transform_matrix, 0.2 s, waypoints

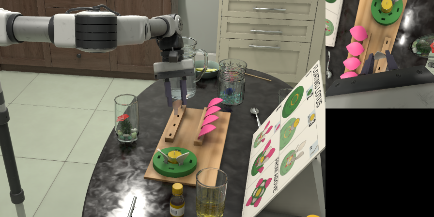R 663 344 108, 27 -29 -92, -74 -67 0, 33. Camera 1177 -743 742, -40 78 -48, 89 46 0
matrix: 0.618 -0.739 0.268 0.663 -0.678 -0.673 -0.295 0.344 0.398 0.000 -0.917 0.108; gripper: 0.033

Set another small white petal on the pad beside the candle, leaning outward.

matrix: 0.334 -0.932 0.144 0.667 -0.854 -0.364 -0.371 0.323 0.398 0.000 -0.917 0.109; gripper: 0.031
